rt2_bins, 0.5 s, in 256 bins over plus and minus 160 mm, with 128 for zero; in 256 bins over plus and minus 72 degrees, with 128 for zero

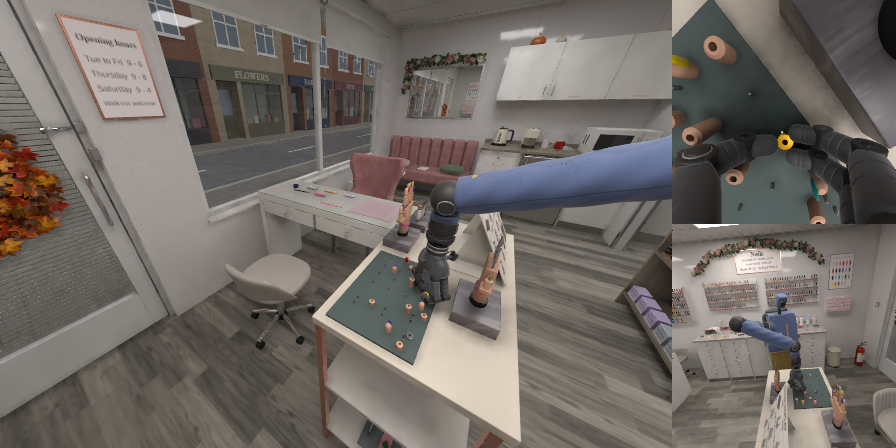R 760 -64 851, 0 0 -100, -83 -56 0, 10, tips 0 -18 158, 15 14 160, -15 13 159. Camera 143 27 1413, 83 30 -47, 34 -94 0

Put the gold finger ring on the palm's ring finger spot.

0 128 128 188 128 128 128 244 128 129 128 128 128 128 128 128 127
